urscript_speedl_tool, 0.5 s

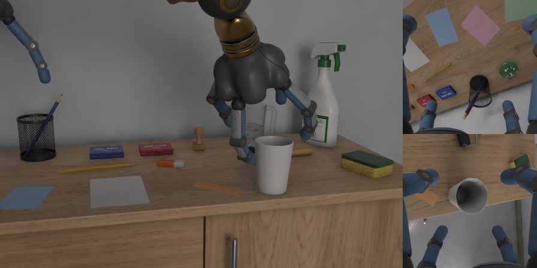R 121 191 795, 32 81 49, 84 0 -54, 130, tips 0 -75 179, 75 0 179, 0 75 179, -75 0 179. L -407 118 829, 3 100 -1, -87 2 -49, 195, tips 0 110 179, 110 0 179, 0 -110 179, -110 0 179. Camera 329, 0 26 97, 100 -1 0

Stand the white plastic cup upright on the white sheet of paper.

speedl(in_tool([-0.001, -0.003, 0.081, 0.00, 0.00, 0.00]), a=5) # right
rq_move(85) # right
set_thumb([0.000, 0.000, 0.000]) # right
set_index([0.000, 0.000, 0.000]) # right
set_middle([0.000, 0.000, 0.000]) # right
set_ring([0.000, 0.000, 0.000]) # right
speedl(in_tool([0.000, 0.000, 0.000, 0.00, 0.00, 0.00]), a=5) # left
rq_move(0) # left
set_thumb([0.000, 0.000, 0.000]) # left
set_index([0.000, 0.000, 0.000]) # left
set_middle([0.000, 0.000, 0.000]) # left
set_ring([0.000, 0.000, 0.000]) # left
